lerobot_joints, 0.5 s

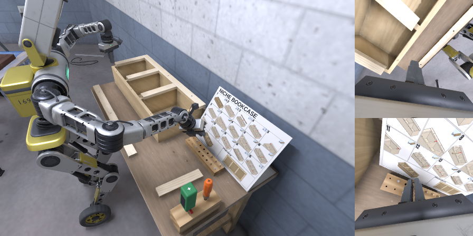R joints 84 55 -97 75 74 -43 -20, 633 -368 120, 61 4 -79, 60 -67 43, 6. L joints 96 75 -76 125 103 -106 -3, 331 299 254, -1 0 -100, -82 -57 1, 0. Torso joints 353. Base. Camera 267 -936 810, 29 69 -66, 93 -38 1
{"right_j1.pos": 84.2, "right_j2.pos": 55.1, "right_j3.pos": -96.8, "right_j4.pos": 75.3, "right_j5.pos": 74.5, "right_j6.pos": -42.6, "right_j7.pos": -20.3, "right_grip.pos": 6, "left_j1.pos": 95.9, "left_j2.pos": 74.6, "left_j3.pos": -75.7, "left_j4.pos": 124.6, "left_j5.pos": 103.3, "left_j6.pos": -105.8, "left_j7.pos": -3.5, "left_grip.pos": 0, "t1.pos": 353.4, "forward.pos": 0.0, "left.pos": 0.0, "turn_left.pos": 0.0}

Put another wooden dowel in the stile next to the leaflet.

{"right_j1.pos": 88.5, "right_j2.pos": 55.6, "right_j3.pos": -102.4, "right_j4.pos": 85.1, "right_j5.pos": 63.0, "right_j6.pos": -38.4, "right_j7.pos": -42.6, "right_grip.pos": 0, "left_j1.pos": 96.2, "left_j2.pos": 74.5, "left_j3.pos": -75.4, "left_j4.pos": 124.5, "left_j5.pos": 103.7, "left_j6.pos": -106.3, "left_j7.pos": -3.4, "left_grip.pos": 0, "t1.pos": 349.8, "forward.pos": 0.0, "left.pos": 0.0, "turn_left.pos": 0.0}
